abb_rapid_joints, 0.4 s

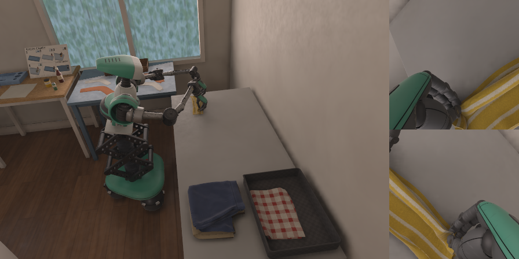R joints 88 7 -66 73 52 -93 51, 592 49 37, -31 -2 -95, 95 9 -31, 0, tips 17 47 121, 20 60 126, 4 56 125, -13 50 122, -27 52 109. L joints 81 45 -56 83 63 -87 25, 619 252 31, -32 4 -95, -94 9 32, 0, tips 17 -48 121, 20 -61 126, 4 -53 123, -12 -52 122, -28 -54 109. Torso joints 150. Base. Camera 423 -1640 1173, 5 78 -62, 99 -12 -6
T_ROB_R: MoveAbsJ [87.8,7.3,-66.2,72.8,52.0,-92.7,51.4], vmax, fine, tool0;
T_ROB_R: g_MoveTo 0.0;
T_ROB_R: Set_thumb [16.5,47.5,121.2];
T_ROB_R: Set_index [19.8,59.8,126.3];
T_ROB_R: Set_middle [4.2,56.2,125.4];
T_ROB_R: Set_ring [-12.7,50.4,121.9];
T_ROB_R: Set_little [-27.2,52.3,109.4];
T_ROB_L: MoveAbsJ [80.9,44.7,-56.3,82.8,62.8,-87.4,24.7], vmax, fine, tool0;
T_ROB_L: g_MoveTo 0.0;
T_ROB_L: Set_thumb [16.8,-47.8,121.0];
T_ROB_L: Set_index [20.2,-60.6,126.2];
T_ROB_L: Set_middle [4.1,-53.4,123.4];
T_ROB_L: Set_ring [-12.5,-51.8,121.9];
T_ROB_L: Set_little [-28.1,-54.1,109.4];
Set_torso [149.6];
Set_base [0.0,0.0,0.0];

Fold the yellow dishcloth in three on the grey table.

T_ROB_R: MoveAbsJ [87.6,6.9,-66.2,71.2,52.1,-91.9,50.6], vmax, fine, tool0;
T_ROB_R: Set_thumb [18.5,66.1,111.8];
T_ROB_R: Set_index [19.7,41.3,118.8];
T_ROB_R: Set_middle [4.7,48.9,121.9];
T_ROB_R: Set_little [-27.1,52.3,109.4];
T_ROB_L: MoveAbsJ [80.9,44.3,-56.3,81.9,62.8,-87.2,24.4], vmax, fine, tool0;
T_ROB_L: Set_thumb [18.6,-66.8,111.0];
T_ROB_L: Set_index [19.6,-41.6,119.0];
T_ROB_L: Set_middle [4.6,-49.4,121.4];
T_ROB_L: Set_little [-28.0,-54.0,109.5];
Set_base [0.1,-0.1,0.0];
